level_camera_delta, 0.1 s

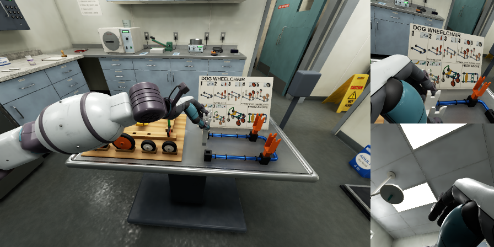R 579 203 306, -78 -13 61, 16 -99 -1, 50, tips 22 23 153, 30 93 155, 6 93 155. L 77 306 433, 71 70 -1, -3 2 -100, 32, tips 22 -32 153, 34 -84 154, 9 -85 154. Base. Head 3 36. Camera 511, 0 59 81, 100 0 0

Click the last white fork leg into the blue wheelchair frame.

R500500500500500500501i500500500m500500500 L520518491500500500485t501491498i499506499m500505499 B500500500 E499501
